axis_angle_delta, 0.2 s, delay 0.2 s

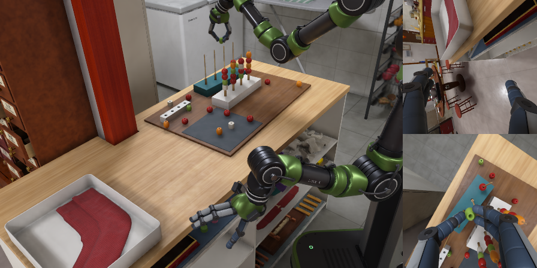R 523 -703 248, -4 -21 -98, -100 10 2, 12, tips 0 -15 145, 12 13 146, -12 14 146. L 593 352 103, 78 20 -60, -58 -15 -80, 126, tips 0 75 145, 12 -74 147, -12 -74 147. Base. Camera 581 1011 861, 3 -83 -56, -100 0 -6

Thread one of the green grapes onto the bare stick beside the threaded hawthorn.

right position: -1.1 -0.7 -1.3; rotation: 0.55 -0.46 -0.70 0.7; gripper: 0.1; thumb: 0.0 0.6 -0.2; index: 0.0 -0.5 -0.2; middle: 0.0 -0.6 -0.2
left position: 0.0 0.0 0.0; rotation: -1.00 0.02 0.09 0.1
base: 0.0 0.0 0.0
